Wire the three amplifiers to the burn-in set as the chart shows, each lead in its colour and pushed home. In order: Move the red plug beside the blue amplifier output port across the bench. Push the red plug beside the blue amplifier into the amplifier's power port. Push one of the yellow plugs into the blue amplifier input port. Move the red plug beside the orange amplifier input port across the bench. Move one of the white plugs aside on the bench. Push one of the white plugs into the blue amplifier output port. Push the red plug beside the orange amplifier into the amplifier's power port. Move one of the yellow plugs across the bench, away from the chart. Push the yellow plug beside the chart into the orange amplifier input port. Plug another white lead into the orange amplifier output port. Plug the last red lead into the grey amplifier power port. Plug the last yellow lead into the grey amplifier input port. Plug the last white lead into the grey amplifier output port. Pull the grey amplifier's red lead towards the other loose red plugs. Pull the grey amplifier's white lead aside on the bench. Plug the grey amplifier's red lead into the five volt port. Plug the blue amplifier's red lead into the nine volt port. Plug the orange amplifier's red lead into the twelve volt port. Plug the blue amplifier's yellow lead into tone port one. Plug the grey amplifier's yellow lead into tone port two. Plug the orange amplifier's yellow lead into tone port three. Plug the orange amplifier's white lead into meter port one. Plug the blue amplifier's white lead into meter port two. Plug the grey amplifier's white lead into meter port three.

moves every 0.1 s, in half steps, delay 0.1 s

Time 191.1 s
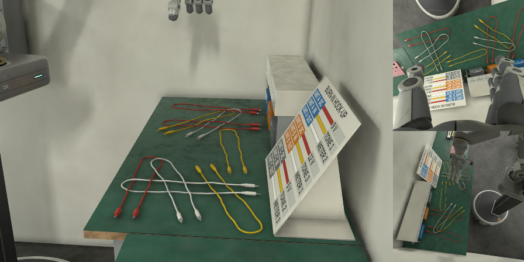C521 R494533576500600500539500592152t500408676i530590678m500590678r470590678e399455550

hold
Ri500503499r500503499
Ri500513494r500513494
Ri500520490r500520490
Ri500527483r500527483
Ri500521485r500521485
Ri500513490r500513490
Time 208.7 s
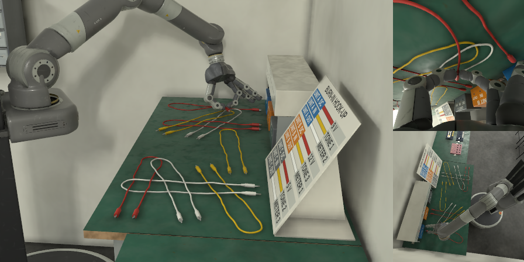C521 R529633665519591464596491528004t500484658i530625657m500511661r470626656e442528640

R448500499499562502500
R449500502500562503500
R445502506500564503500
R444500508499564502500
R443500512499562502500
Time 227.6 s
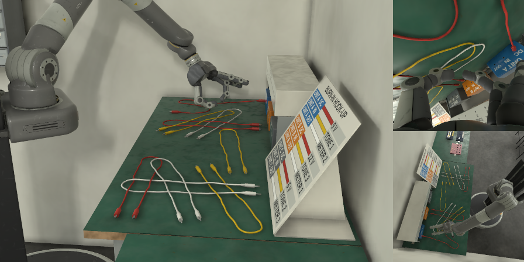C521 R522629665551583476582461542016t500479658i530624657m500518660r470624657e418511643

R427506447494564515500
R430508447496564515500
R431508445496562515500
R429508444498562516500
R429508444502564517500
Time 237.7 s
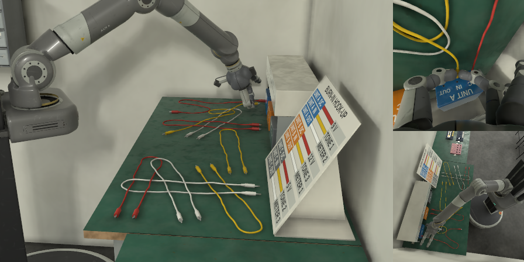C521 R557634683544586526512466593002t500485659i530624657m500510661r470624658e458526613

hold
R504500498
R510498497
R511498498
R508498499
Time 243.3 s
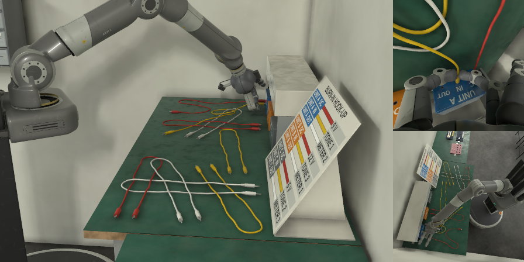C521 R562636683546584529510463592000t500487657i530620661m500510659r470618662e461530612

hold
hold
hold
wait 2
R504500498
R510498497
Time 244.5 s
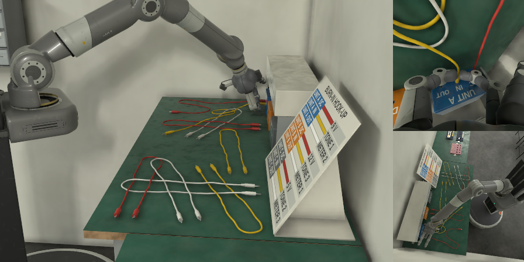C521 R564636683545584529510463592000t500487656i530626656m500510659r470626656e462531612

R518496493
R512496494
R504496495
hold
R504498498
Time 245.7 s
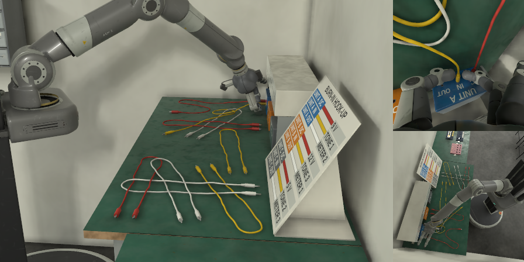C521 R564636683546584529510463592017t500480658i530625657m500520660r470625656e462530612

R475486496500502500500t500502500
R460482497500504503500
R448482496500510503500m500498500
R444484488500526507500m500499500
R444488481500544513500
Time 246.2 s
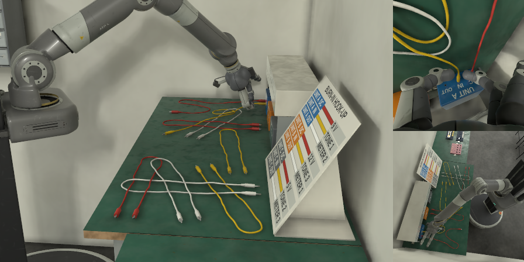C521 R555633682546584528514462592016t500479658i530625657m500519660r470625656e456522613

R445492476502556517500
R445494473506562519500
R448496473508564519500
R452500471508564516500
R457502470510564517500
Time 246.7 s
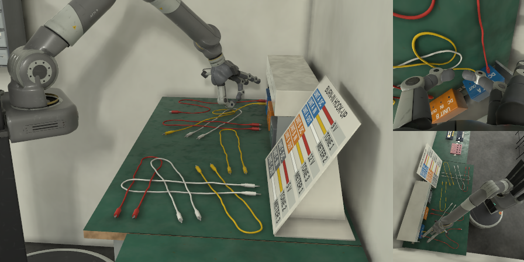C521 R540630675542590509563463569015t500480658i530625657m500518660r470625657e441513624

R464502471512562514500
R474502468513562512500
R480502470516562512500
R487502468517562510500
R491504466518562506500
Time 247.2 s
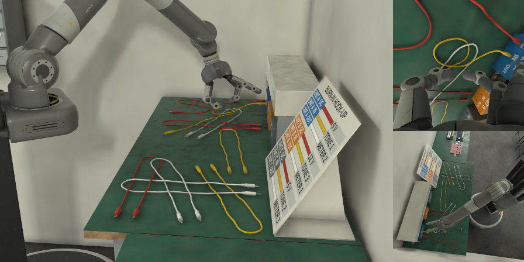C521 R530631666532595499594468515015t500480658i530625657m500518660r470625657e436510628

R495504466518562503500
R500502467519560502500
R505500466520560500500
R509500464520560497500
R516502465519560494500
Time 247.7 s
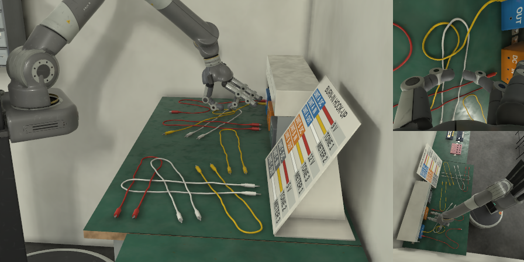C521 R530632656528596499584474453015t500480658i530625657m500518660r470625657e434509628

R525502464518560493500
R534502461517560490500
R540502463517560488500
R543502462515560486500
R546500462514558485500
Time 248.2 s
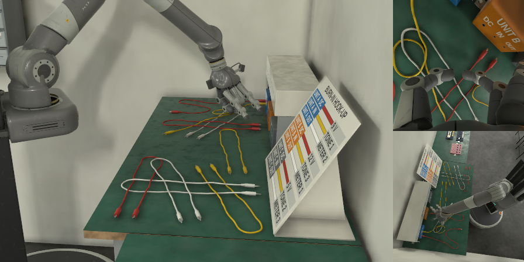C521 R537632646535594497540482410015t500480658i530625657m500518660r470625657e434511631

R541500468511550486500
R538500473507542488500
R530500480506534489500
R522502484504524491500
R514500491500514493500e502512511
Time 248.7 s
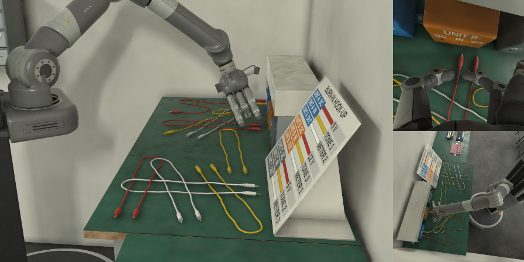C521 R549632638542590489494490401015t500480658i530625657m500518660r470625657e435519638

R508500493500508497500
R502500497
hold
R500500500498500499500
R500500500
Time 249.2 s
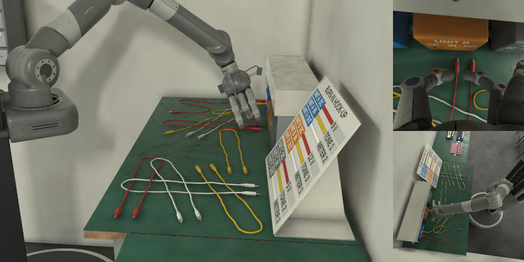C521 R551632636543589486486491401015t500480658i530625657m500518660r470625657e436521639

hold
hold
R500506500
R500514500500502500500
R498522499
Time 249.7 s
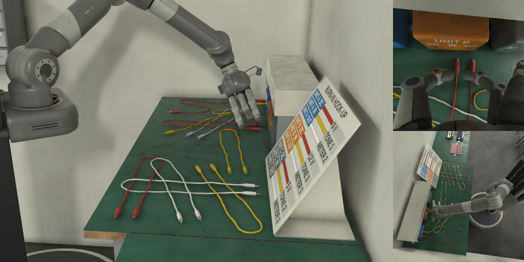C521 R551633636544589485485491401015t500480658i530625657m500518660r470625657e436521640

R498526499500502500500
R498524499
R500518500
R500512500
R500506500
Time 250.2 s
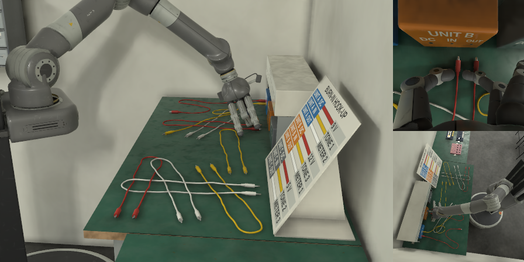C521 R551639636543589485484491402015t500480658i530625657m500518660r470625657e437525642

hold
R500502500
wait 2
Rt500504500m500495500
hold
Rt500504500m500495500
Rt500504501m500495500
Rm500495500
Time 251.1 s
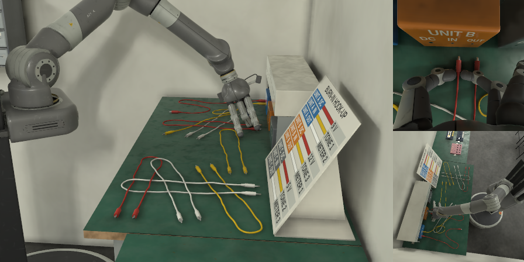C521 R551640636543589485484491402007t500483657i530625657m500514660r470625657e437525642

Rt500504500m500495500
Rt500502498i500499501m500494496r500498501
Rt500508494i500496504m500485489r500493506
Rt500514490i500492507m500476482r500493506
Rt500516490i500491507m500474481r500492506
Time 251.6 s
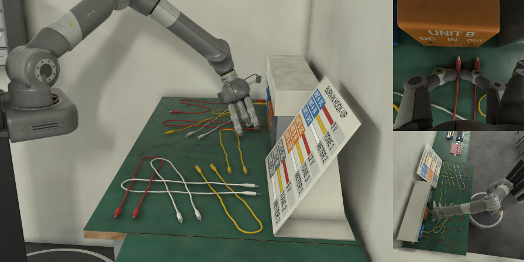C521 R551640636543589485484491402004t500484658i530624658m500511661r470622659e437525642

R498500499t500517489i500492507m500473480r500492506
R497496500i500492506m500473481r500492506
R496492502i500492505r500492506
R490486503i500492505r500492505
R488482503i500493504r500492505
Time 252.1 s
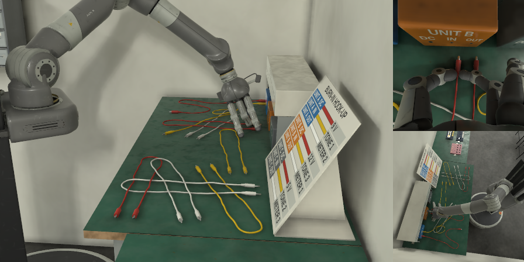C521 R550639636543589484484490402003t500484659i530610668m500511661r470614665e437525642

R489480502t500516489i500492504m500475482r500492505
R490482503t500513492i500492504m500480487r500492505
R494484501t500509494i500491504m500485491r500492505
R498490499t500509495i500493503m500486492r500491504
R498496499i500495502
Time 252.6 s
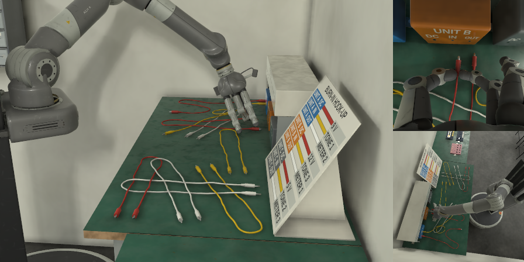C521 R547634637544589485484491402003t500484659i530598675m500511661r470601673e433521642

Rr500495502
R500500500
hold
hold
Rt500509494i500501500m500487492
Ri500514493r500514493
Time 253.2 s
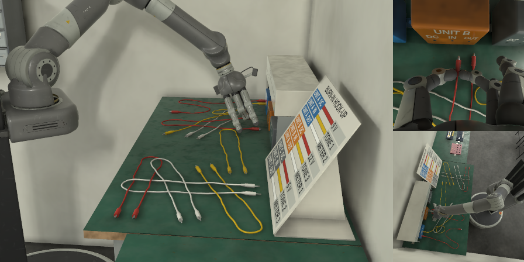C521 R547633637543589485484491402003t500484659i530593677m500511661r470594676e433520642

Ri500516491r500516491
Ri500516491r500516491
Ri500515490r500515490
Ri500515489r500514489
Ri500513489r500513489
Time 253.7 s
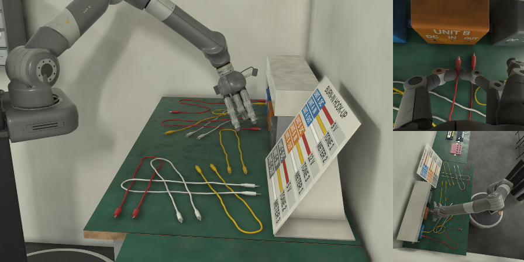C521 R547633637543589485484491402003t500484659i530613666m500511661r470613666e433520642

hold
Rr500504497
hold
hold
R496500502500494500500
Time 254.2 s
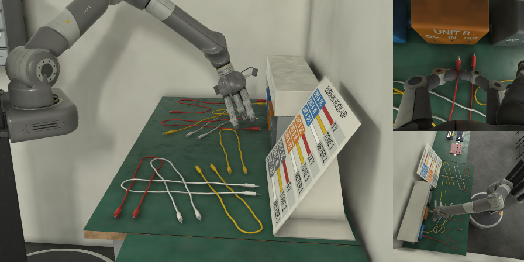C521 R547633637543589485484491402003t500484659i530626655m500511661r470626656e433520642

R492500504500484500500
R489498504500476500500
R485498506500470500500
R480500510501462498500
R475500514501454498500
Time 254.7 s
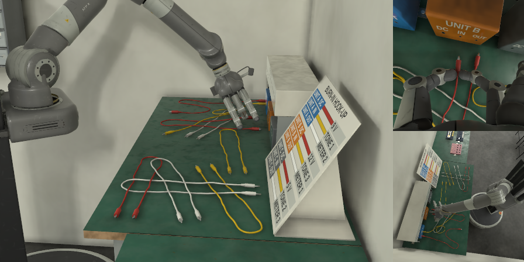C521 R544633638546589494505490401003t500484659i530626655m500511661r470626656e433515636

R471500518500446500500
R468498523500442500500
R468498523500440500500e521470408
R469498524502440501500e524480415
R469498524502442501500e527488415
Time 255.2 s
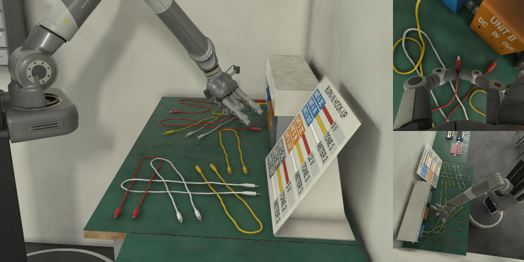C521 R536634644544588517555489417003t500484659i530626655m500511661r470626656e437504614

R469498522502442501500e529494414
R466498522503440502500e532502414
R464498521503436502500e533510417
R461500518502434501500e531514426
R457500518500436503500e527518438
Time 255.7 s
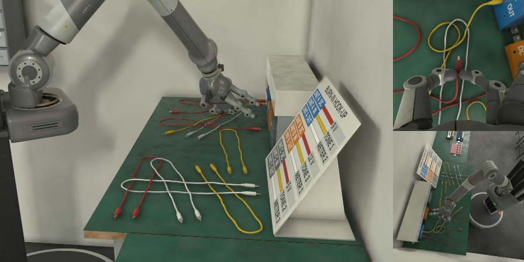C521 R526633651527588538592488462003t500484659i530626655m500511661r470626656e444502593

R454500515502436504500e524520448
R452500511502436504500e524520458
R450500507500436503500
R448502506500436503500
R447502508500434503500
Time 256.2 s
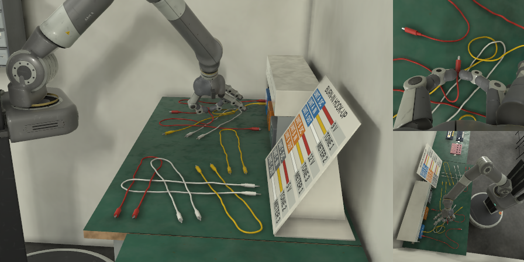C521 R512633655499589546597489523003t500484659i530626655m500511661r470626656e450507581

R448502506500436503500
R446504505499436504500
R445504506498436503500
R445502506498436503500
R444504505498436503500
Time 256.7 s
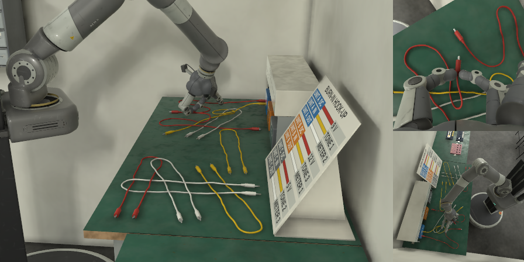C521 R496633656472589536565489576003t500484659i530626655m500511661r470626656e455512579

R448504506499442502500
R452504507499448502500
R459506504498454503500
R466510505496462502500
R478516503497476500500
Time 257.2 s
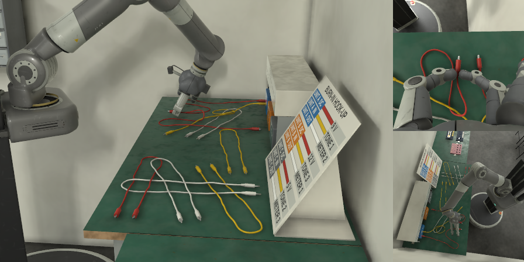C521 R483634657457589517519491598003t500484659i530626655m500511661r470626656e458516585

R489524502499488502500
R497524500
R500514500
R498506499
hold
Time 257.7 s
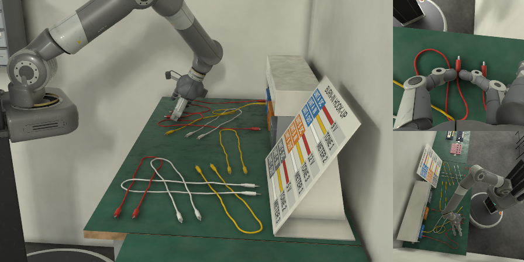C521 R481639657455589512511491599004t500484659i530626655m500511661r470626656e460519588

hold
hold
hold
hold
hold
hold
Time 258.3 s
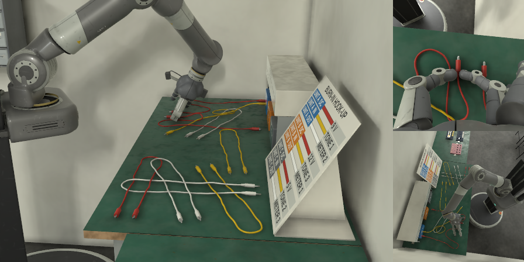C521 R481639657455589512511492599004t500485658i530626655m500512661r470626656e460519588

hold
hold
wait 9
Rt500497500i500498502m500505499r500499501
Rt500494500m500508498
Rt500493500m500509498
